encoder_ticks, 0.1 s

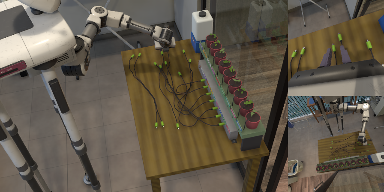R joints -55 93 108 98 -58 -87 -117, 796 184 53, 21 53 -82, 93 -38 -1, 29. Torso joints 665. Base. Camera 37 -1233 1335, 27 64 -72, 88 -47 -10
1426,3101,3280,3167,1391,1063,713,29,665,0,0,2048

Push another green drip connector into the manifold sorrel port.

1428,3094,3283,3155,1395,1065,712,29,666,0,0,2048
